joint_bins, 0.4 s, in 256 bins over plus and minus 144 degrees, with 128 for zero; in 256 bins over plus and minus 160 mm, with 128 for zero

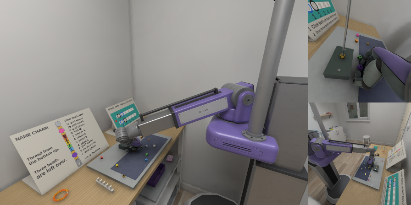R joints -37 72 159 -35 -94 153, 582 240 817, 31 -9 -95, -26 -96 0, 9, tips 17 27 104, 18 67 105, 7 36 86, -9 31 78, -18 32 70. Torso joints 701. Camera 37 866 1398, 49 -82 -30, -86 -51 0

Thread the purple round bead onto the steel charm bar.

128 128 128 128 128 128 2 128 132 127 129 122 127 128 128 128 128 128 128 128 128 128 128
